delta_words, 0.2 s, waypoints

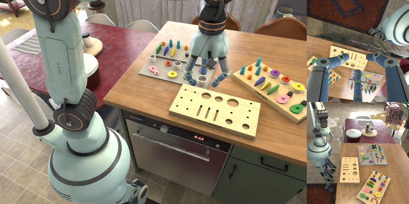R 121 395 456, 0 100 0, -78 0 62, 48, tips 0 -33 147, 28 16 146, -28 16 146. Base. Camera 1690, -4 73 68, 100 6 0

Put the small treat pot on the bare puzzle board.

R right 0 open 1t500500500i500500500m500500500 B507494505
